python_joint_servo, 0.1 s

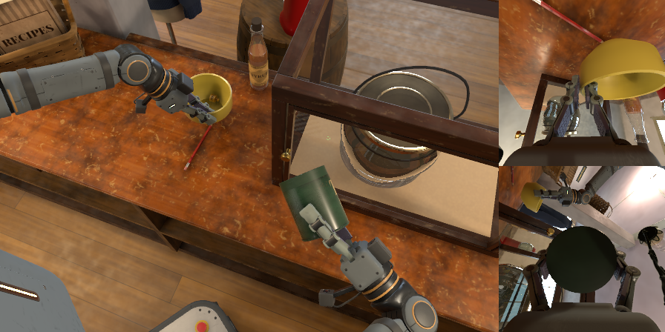R joints 20 -5 52 96 -97 -48, 472 51 245, -11 97 21, -48 -24 84, 82. L joints -18 52 92 71 -46 -34, 455 410 109, 46 -25 -85, 44 90 -3, 8. Torso joints 846. Camera 276 -101 878, 21 40 -89, 83 -56 -5
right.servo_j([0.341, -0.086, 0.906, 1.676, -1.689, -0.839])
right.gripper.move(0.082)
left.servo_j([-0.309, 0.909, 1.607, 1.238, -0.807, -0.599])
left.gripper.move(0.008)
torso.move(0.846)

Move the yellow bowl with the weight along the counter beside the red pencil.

right.servo_j([0.339, -0.085, 0.908, 1.677, -1.691, -0.839])
right.gripper.move(0.073)
left.servo_j([-0.235, 0.921, 1.459, 1.235, -0.731, -0.546])
left.gripper.move(0.000)
